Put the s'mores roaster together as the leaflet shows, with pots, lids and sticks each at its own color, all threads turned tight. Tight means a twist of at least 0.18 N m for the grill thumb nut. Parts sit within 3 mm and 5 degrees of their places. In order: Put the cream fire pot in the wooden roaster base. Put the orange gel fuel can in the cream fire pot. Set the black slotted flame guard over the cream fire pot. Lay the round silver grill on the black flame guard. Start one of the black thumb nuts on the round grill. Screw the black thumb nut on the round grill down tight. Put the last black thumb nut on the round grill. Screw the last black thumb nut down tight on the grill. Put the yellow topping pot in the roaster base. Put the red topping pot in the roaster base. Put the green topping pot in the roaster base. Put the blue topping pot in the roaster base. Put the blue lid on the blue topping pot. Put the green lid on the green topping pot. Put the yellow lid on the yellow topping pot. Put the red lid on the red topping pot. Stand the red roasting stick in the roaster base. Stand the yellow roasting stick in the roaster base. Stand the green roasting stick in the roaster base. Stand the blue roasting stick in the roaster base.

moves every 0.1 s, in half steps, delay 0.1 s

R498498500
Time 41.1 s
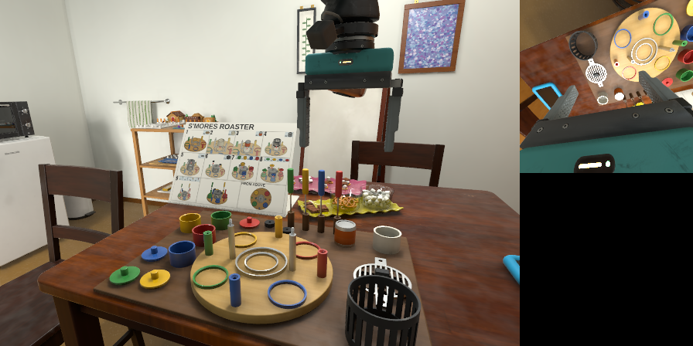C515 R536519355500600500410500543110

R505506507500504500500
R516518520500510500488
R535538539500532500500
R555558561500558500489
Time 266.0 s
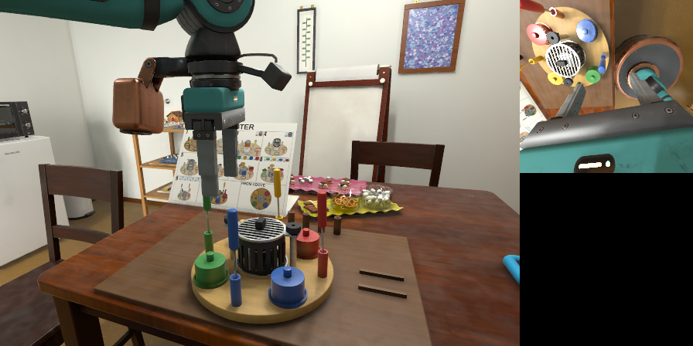C515 R490527348499600501481500402090

R471456485
hold
R492488495
hold
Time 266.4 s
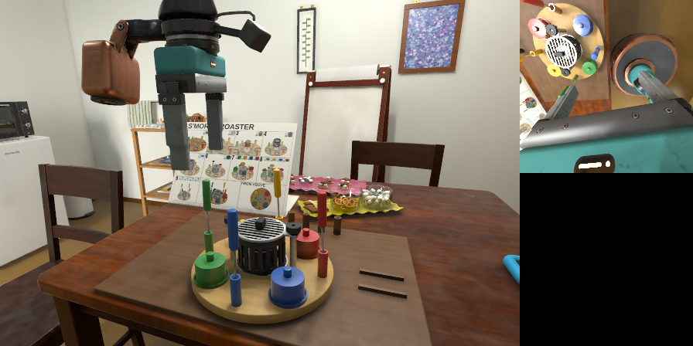C515 R485518345499600500481500402109

hold
hold
hold
hold
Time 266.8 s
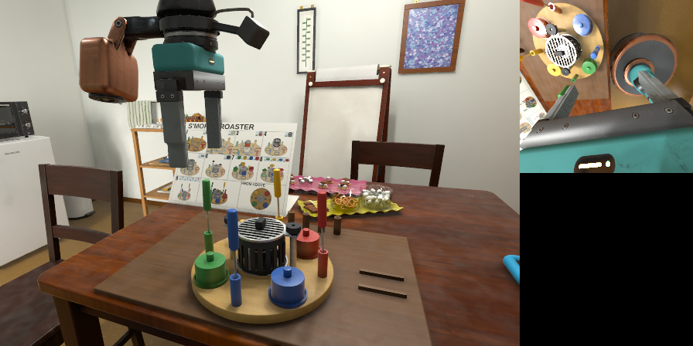C515 R485518345499600500481500402109

hold
hold
hold
hold
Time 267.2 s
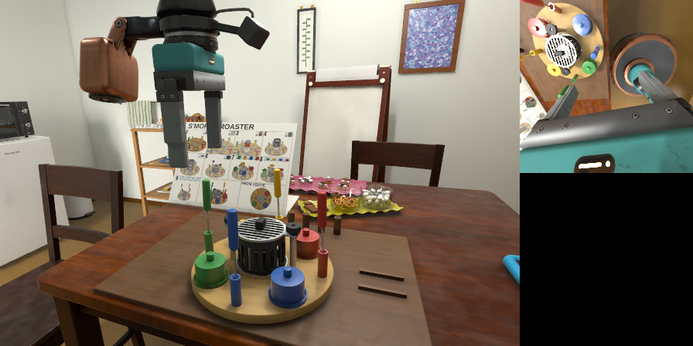C515 R485518345499600500481500402109

hold
hold
hold
hold
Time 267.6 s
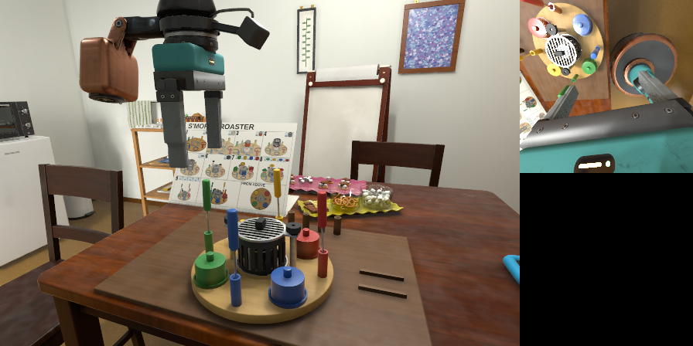C515 R485518345499600500481500402109

done
